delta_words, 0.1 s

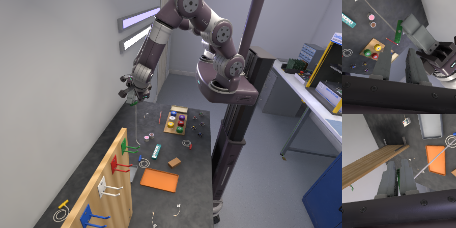R -169 499 806, -14 66 -74, 24 75 62, 11. L -119 446 776, -16 79 58, -46 -59 67, 28. Base. Camera 860, 5 57 82, 100 -8 0

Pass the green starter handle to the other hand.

R right 0 close 11 L right 2 down 18 away 11 tipaway 0 B500500500
